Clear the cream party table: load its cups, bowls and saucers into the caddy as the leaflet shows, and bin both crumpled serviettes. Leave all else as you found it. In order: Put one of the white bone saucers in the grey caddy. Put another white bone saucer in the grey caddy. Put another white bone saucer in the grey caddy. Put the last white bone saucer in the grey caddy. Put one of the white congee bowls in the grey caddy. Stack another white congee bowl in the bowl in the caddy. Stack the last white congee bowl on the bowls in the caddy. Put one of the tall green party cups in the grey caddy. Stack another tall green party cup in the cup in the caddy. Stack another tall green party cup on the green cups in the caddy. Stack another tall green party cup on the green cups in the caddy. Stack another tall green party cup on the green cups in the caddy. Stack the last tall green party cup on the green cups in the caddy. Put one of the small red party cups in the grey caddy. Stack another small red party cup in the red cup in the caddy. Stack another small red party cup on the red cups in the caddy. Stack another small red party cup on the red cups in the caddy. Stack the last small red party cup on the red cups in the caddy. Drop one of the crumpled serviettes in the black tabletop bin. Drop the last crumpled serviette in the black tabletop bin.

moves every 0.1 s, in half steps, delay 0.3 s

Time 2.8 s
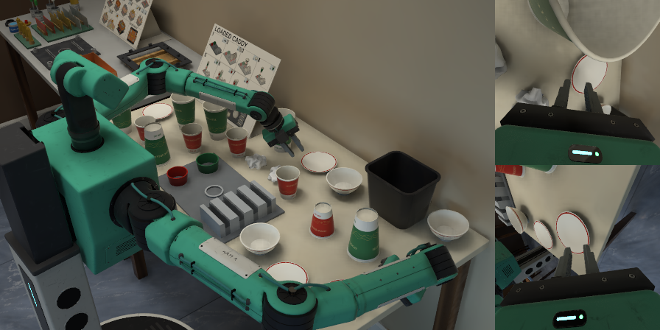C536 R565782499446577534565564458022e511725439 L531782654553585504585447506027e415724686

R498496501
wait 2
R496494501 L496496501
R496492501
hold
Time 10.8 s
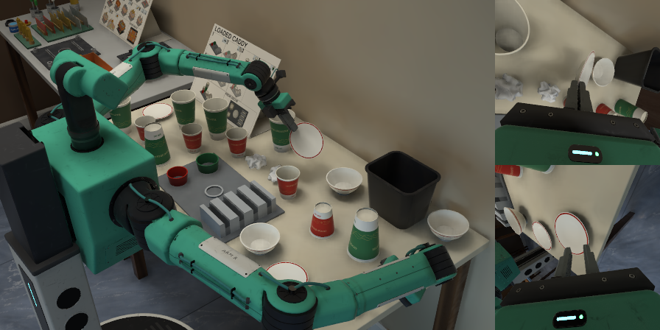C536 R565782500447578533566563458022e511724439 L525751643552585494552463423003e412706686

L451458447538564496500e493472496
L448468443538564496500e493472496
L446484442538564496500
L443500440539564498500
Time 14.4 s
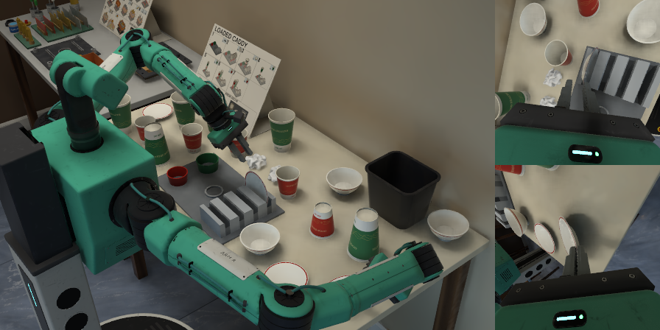C536 R559780505447578533567563459002e509724437 L487755617546588494430533436021e400699691

R435412577510474460500 L433502625506516530500e422512525
R431430584510468458500 L435502622504518532500e432510518
R427442591507466457500 L433502623504518532500e441510513
R422456599505466455500 L433500623504516532500e451506509
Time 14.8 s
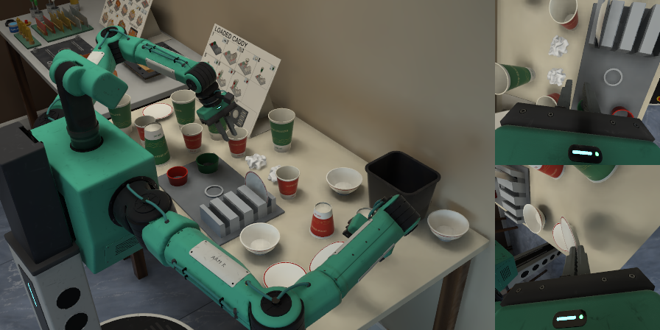C536 R547759519461587531584547472002e505723433 L474754643530595494420521445021e380701699

R419468600503464456500 L433500623502516532500e462504506
R419480600501462456500 L433500623500518533500e472504503
R419488602497462455500e559458576 L433500623500518533500e480504503
R417496602493462456500e567446600 L433498625500518533500e490504503
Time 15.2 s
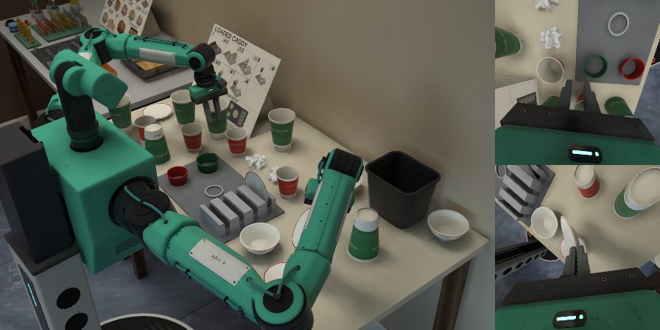C536 R531749540485595527599516498002e511720439 L460755670506600493410502456021e368703701

R416496605491462457500e571438628 L433498625500518533500e494500502
R417498602487462460500e567434654 L433498623500518531500e506498500
R417496600486462460500e555428678 L435496622498516532500e513478495
R415496601485466465500e535424698 L433494625498516533500e526460489
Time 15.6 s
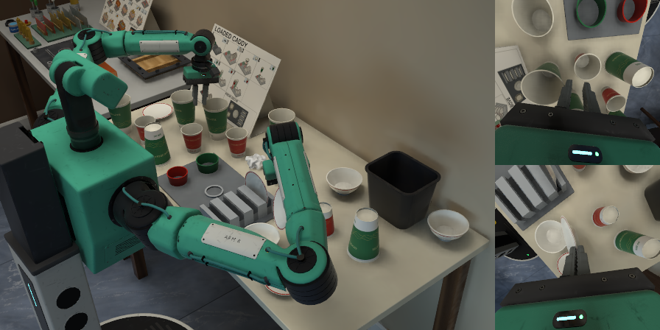C536 R513748563511597521595484526002e525709460 L446755697481598493407480469021e363704701

R416496598486472469500e511430700 L433494623498518533500e535472493
R424496590491480480500e492446676 L436500620496518532500e542498495
R435498575493488489500 L440516617495516530500e551518499
R458508546 L448546600497512528500e554536500
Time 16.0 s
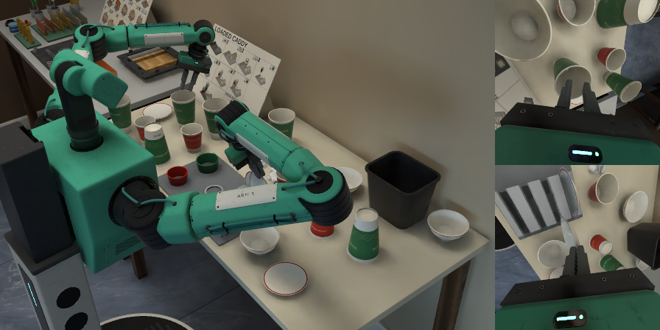C536 R495748585533593515578465552002e533693502 L432754724458590493411457482021e366698700

R480518520 L460574577499510521500e550546501
R495514503502500499500 L477592545500508515500
L489596520503506510500
L495578505503504505500
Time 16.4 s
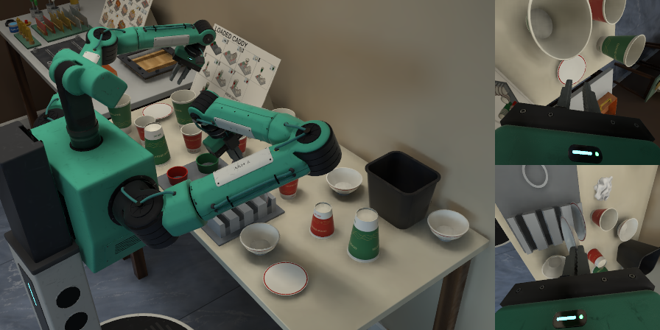C536 R485750597537592513573463557002e530688523 L421765746441581493420441493021e375705700

L500548500
L501520498
hold
L501498498
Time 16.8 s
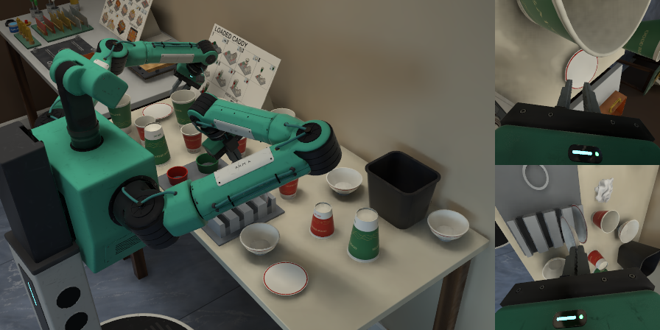C536 R485751597537592514573462557002e530689523 L420781749438578495422437495021e379714701

hold
hold
hold
R501500496 L501496496
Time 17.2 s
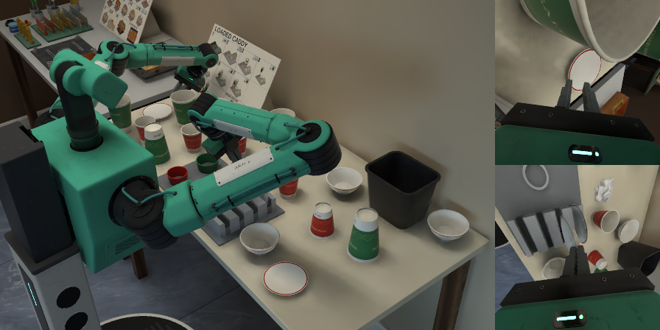C536 R485751597537592514573462557002e530689523 L420782749438578496422437495021e379714701

R500502494 L500496494
hold
hold
R499514504500498500500 L497512497
R497532511 L493528496
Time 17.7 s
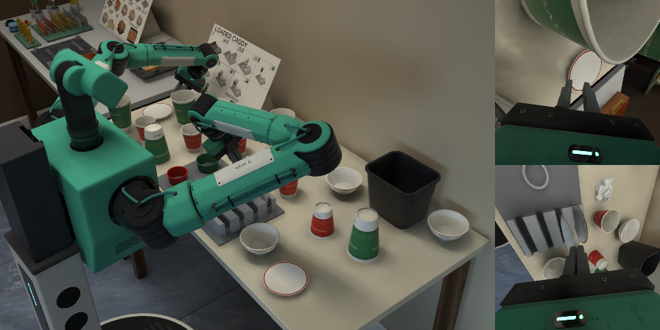C536 R486751596537592514573462557002e531689523 L420782749438578496422437495021e379714701

R496550509 L487542497e504520501
R497556505 L481548497e505520503
R498550499 L476540494
R499536496 L474524494500500500500
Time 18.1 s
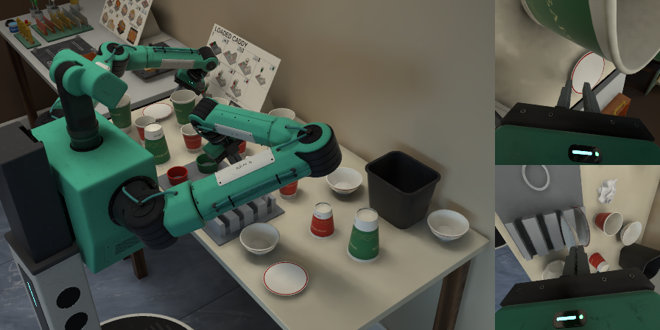C536 R485758598537592514573462557002e531692526 L419788749438578496422437495021e379717701

R499524496 L478510495
R499516498501500502518 L482504494501500502480
L484504496
R499500498
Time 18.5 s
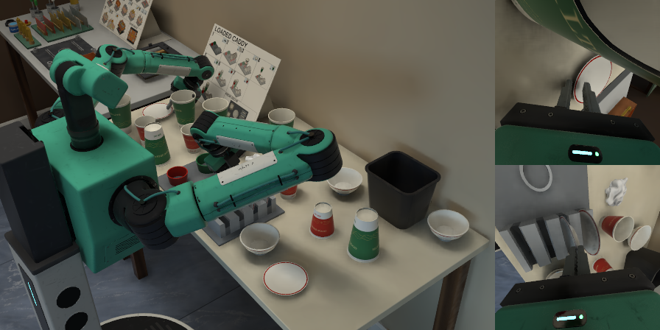C536 R485767598537592514573462557002e532698529 L415794748438578496422438495021e375718702

hold
hold
hold
R495482497 L499492498
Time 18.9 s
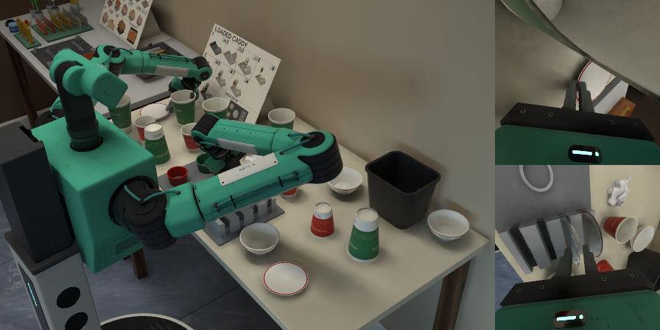C536 R485768598536592514573463557020e533699529 L413794748436577495423436495006e375719702

R495466495 L499482498501500496500
R502458483 L499468498
R516464467499500502500 L501456498
R538478440497504511500e515504401 L503436497
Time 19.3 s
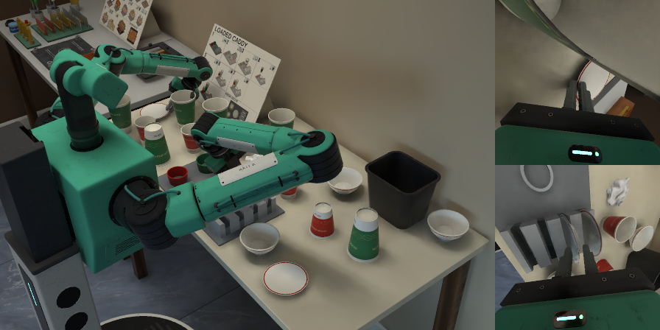C536 R485764598536592514573463557020e532697528 L413793748436577496423436495005e374718702

R559494416495508522503e518526355 L503418497
R570502397491514536500e510548326 L503392495501498496500
R573502390489518546500e492558320 L503372495502496493500
R570506389486518549500e477558334 L505368488506496490500
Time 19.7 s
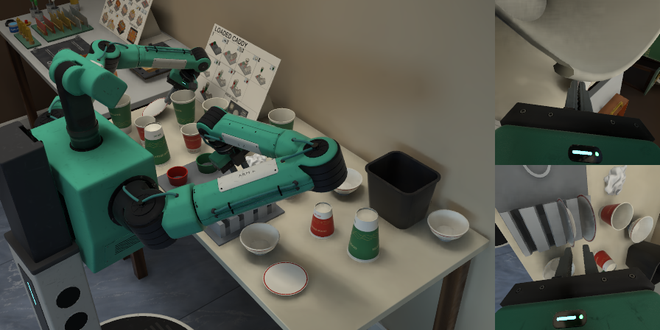C536 R492760587528595511577470556023e534697507 L413781748437578496422437495002e371712702

R571510391484518550503e468554362 L512374474507494488500e478440487
R571516393482520548500e465548389 L523394446508492483500e476438486
R571526393479520547500e465542414 L535416419510492481500e467448486
R568540396477518545500e472536441 L543452394511490479500e464470491
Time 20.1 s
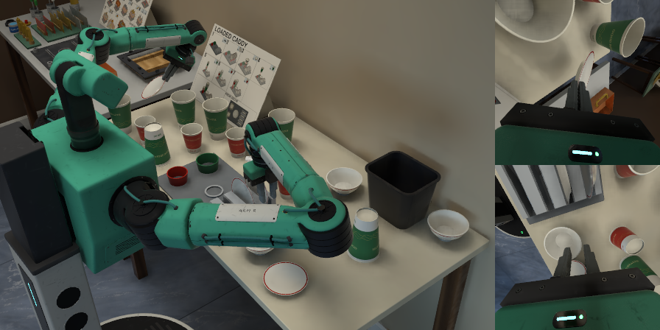C536 R508761563494600500589505546026e530710471 L414754746444582497418444490002e364699700

R564550403476516543500e482530461 L547480380510488477500e470486495
R557564417480512534500e488526478 L550496373508488475500e476490496
R545568436487508520500 L550500373508488475500e487492497
R527558460492504510500 L552502373508488475500e497492497
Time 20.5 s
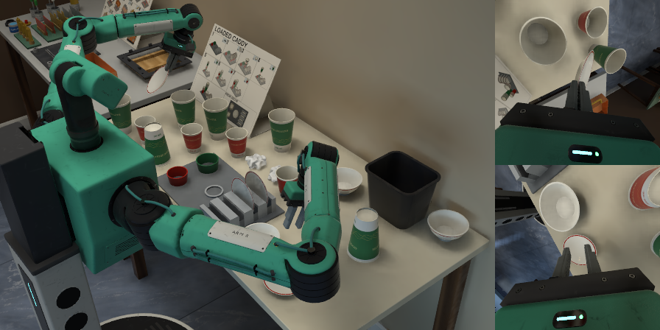C536 R523769541459590489585543530026e523718455 L423742724458591501411459480002e356691698

R510542483 L551502371507488473500e505488497
R501522498498500499500 L552502373506488474500e514486496
L551500371506488474500e521482494
L551502371504486474500e533484493
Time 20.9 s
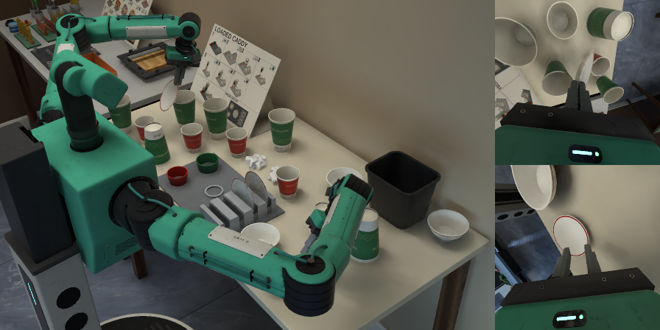C536 R530782531448585486581553524026e522721453 L434742697475597505407478470002e353689697

L553500370504486474500e543478491
L553500370503488472500e552472486
L552500373503488472500e559470482
L552500373503488472500e570466476
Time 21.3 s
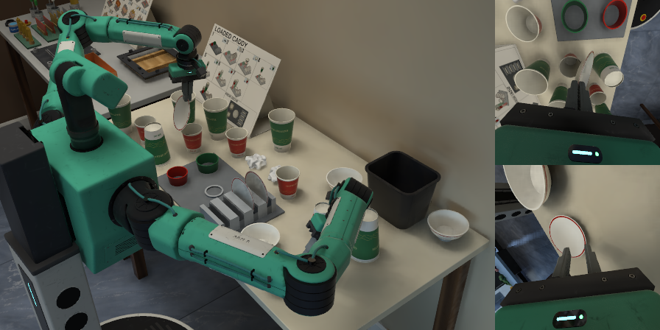C536 R530783531449585486582553523026e522721453 L444742670494600508408497460002e360684695

L553498370501488473500e577462470
L551496371501488473500e583460462
L551498371501488473500e591458453
R498498499 L551498371499490473500e596458442
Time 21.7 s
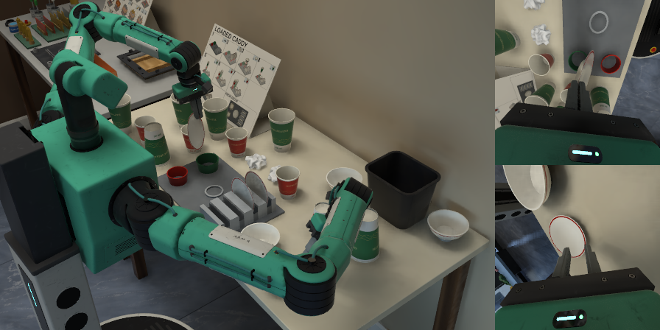C536 R530783531449585486582553523026e522721453 L456742642513599511414517452002e373676690

L551498371498492476500e600460431
L549500371499494482500e602464422
L546506376498494486500e603472413
L537520397497496490500e588488425
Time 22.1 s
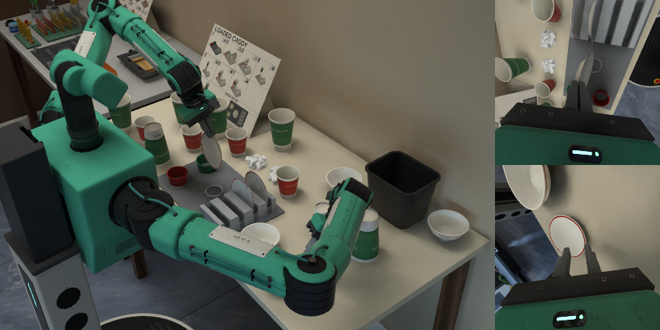C536 R530783531449585486582553523026e522721453 L466742615530595513422532446002e393666677

L527532423498498492500e573500440
L514538457e549510465
L504534484
L499520496
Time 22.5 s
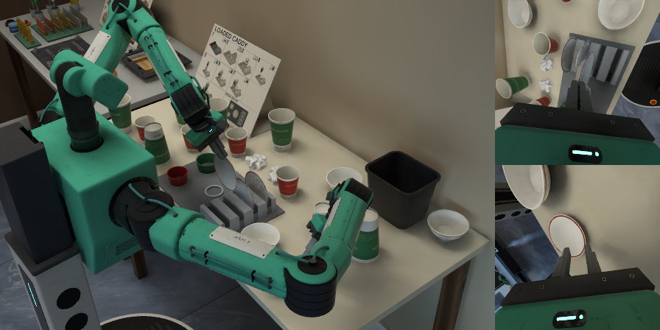C536 R530783531449585486582553523026e522721453 L475746593536592514427537443002e412662661

hold
hold
hold
R498498501
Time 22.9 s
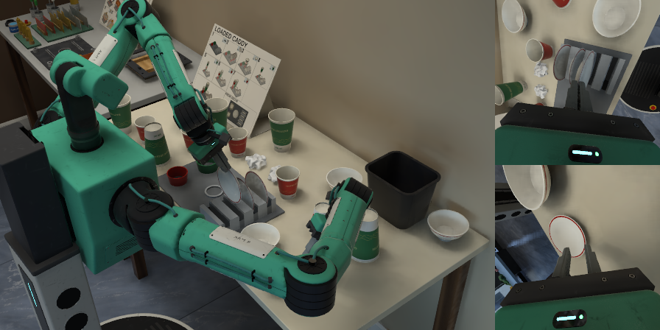C536 R530783531449585486582553523026e522721453 L475751591537592514427537443002e415663659

L497498503
R497496503 L495500503
R495496503 L495500503
hold
hold
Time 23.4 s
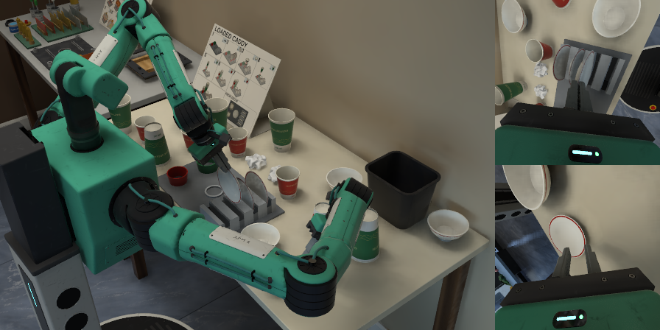C536 R530783531449585486582553523026e522721454 L475751591537592514427537443002e415664659

R498498501
R498500501
R496512499 L495512495500502500500
R491526498 L495528489500504500500
R487538497 L496546491500504500500
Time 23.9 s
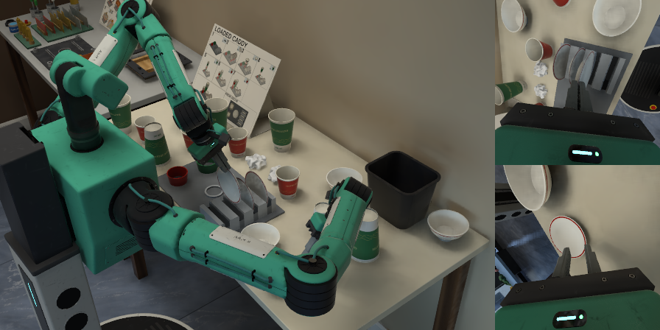C536 R530783532449585486582553523026e522721454 L475751591537592514427537443002e415664659

R484546494 L497554495
R478540493 L496550499
R473526493 L496536499e521514493
R476512494 L496524501
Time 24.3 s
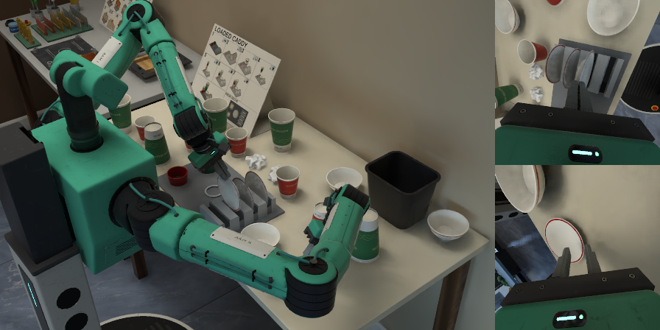C536 R528791531449585485582553523026e522723454 L475761590537592513426537444002e420668658

R482504496500500500474 L496516501500500500518
R487502497
hold
L498498499
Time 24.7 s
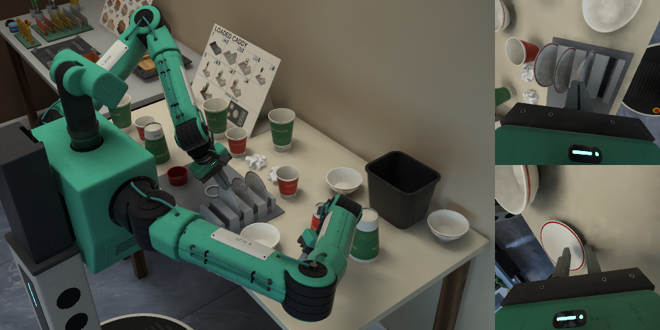C536 R524795530449585486582553523016e521724452 L475767590537592513426537444015e423670657

hold
hold
hold
R498494499501500496500 L496482499
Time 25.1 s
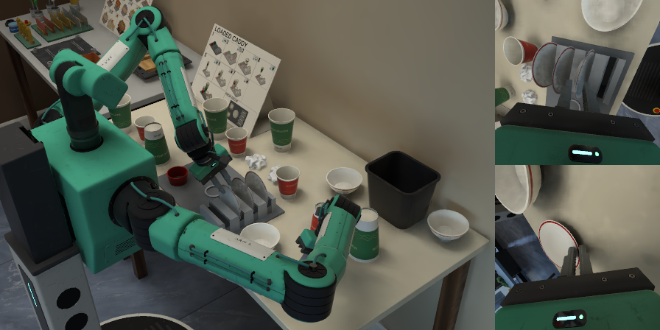C536 R523795530448584485581554523008e521724452 L475767589536592513426537444020e424671657

R498484499 L494466500
R500470500 L499450502499498498500
R500456500 L513444509496494499500
R500438500 L544452528487482499500e477500523
R495424505501500496500 L574468545480466495503e487516528
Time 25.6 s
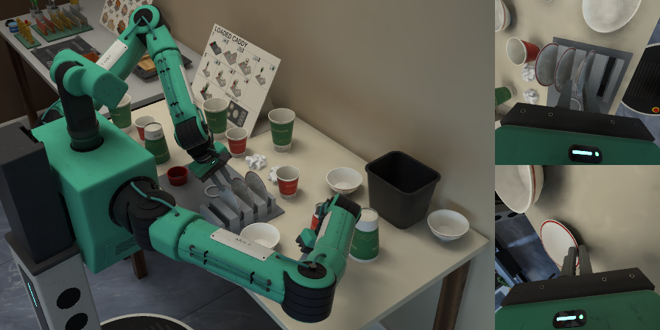C536 R523792529448584485581554523006e521724451 L474763589536592513426537444020e420668658

R480408520501496489500 L585480550471450493500e499532529
R462398535503492481500 L587488548463440493500e504538530
R445402550506488469500 L583492549462436496500e508540525
R431414561510482460500 L581496549462436496504e513542519
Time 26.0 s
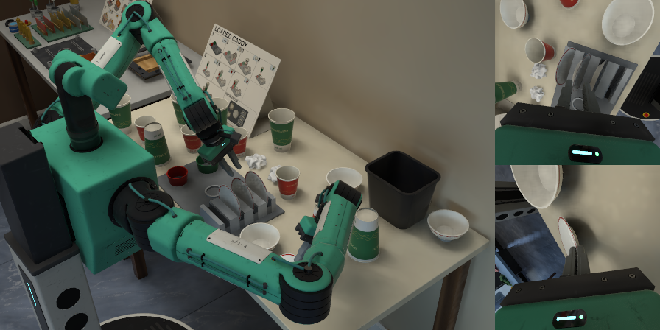C536 R522778530450585486582552524002e520721450 L486754596536593509439531427023e417670664

R421430570509480454500e533450564 L583498549460434498500e519544516
R417444577508478452500e541436593 L585502548461434500500e523546510
R414458582506478453500e544428621 L584506546461434502500e528546503
R412470581505478455500e537420650 L582510545461436502503e531548498
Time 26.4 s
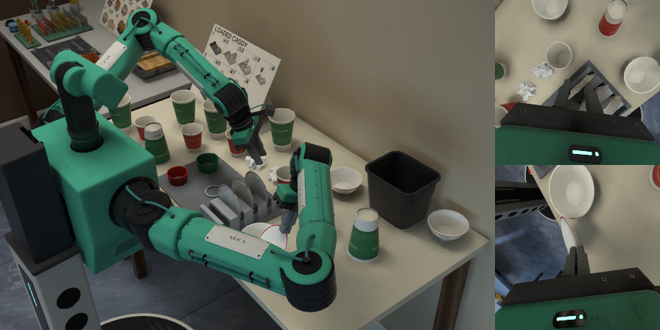C536 R510759542475596486589528536002e525713459 L505753606536593499481507402027e419679668

R412478581505478455500e525414675 L578516544462436504500e534552495
R413486580503480456500e503412694 L573522541464440505500e537554492
R413490578500482459500e477414706 L570530538467442507500e540556486
R413492578500482461500e448420712 L569540536465442509500e542560479
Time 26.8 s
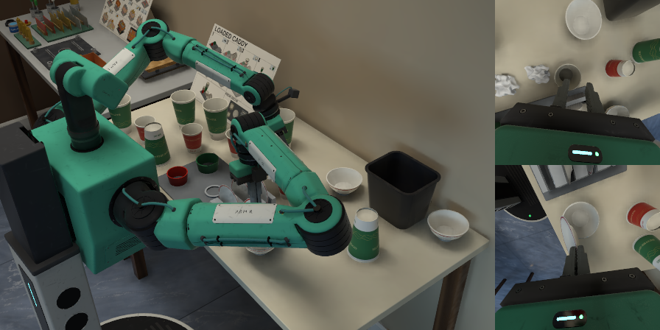C536 R492751559513599489586495551002e532695490 L524755616536593489530478407030e426689668

R416494574500484469500e421414680 L565552537469450508500
R420496566499490480500e411422641 L563564535477462506500
R440504549499496490500e436460595 L545562523486476504500
R469516525501498496500 L523548509
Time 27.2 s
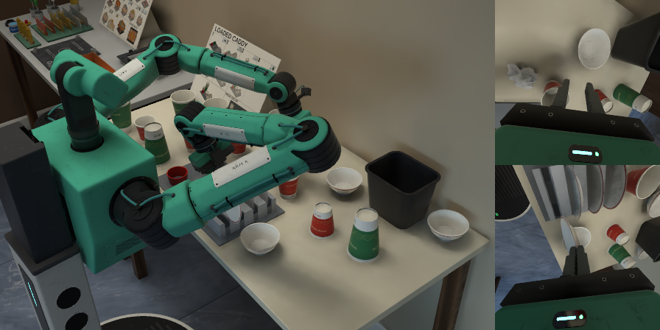C536 R473749576543590493572470562002e522675534 L540762625535592480568461438030e434701665

R489516507 L508528500
R496506501 L501510496502500499500
hold
hold
